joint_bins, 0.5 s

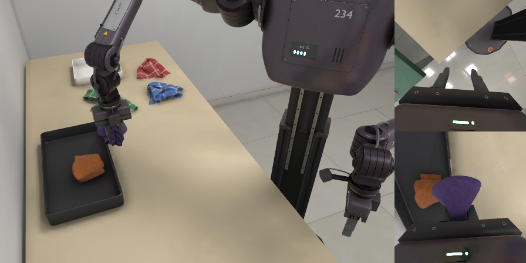R joints 46 107 -87 104 -49 3 41, 235 -557 127, 0 0 -100, -73 68 0, 26. L joints -26 21 -29 128 41 -96 84, 270 168 91, 0 0 -100, -100 0 0, 52. Torso joints 850. Base. Camera 942 28 803, -74 -31 -60, -39 92 0

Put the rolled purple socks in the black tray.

118 114 125 66 136 161 99 56 128 128 129 128 128 128 127 122 128 128 128 128
